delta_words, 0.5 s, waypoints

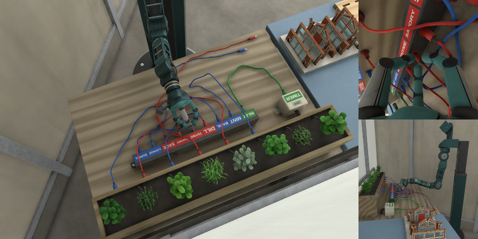R 2 1009 371, 40 64 -65, -10 74 67, 18, tips 0 -17 153, 15 9 152, -16 9 152. Base. Camera 1057, -4 93 37, 100 4 0

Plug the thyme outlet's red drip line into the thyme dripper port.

R up 79 away 32 tipnear 2 ccw 2 tipright 6 close 1t500500500i500500501m500500500 B500500500
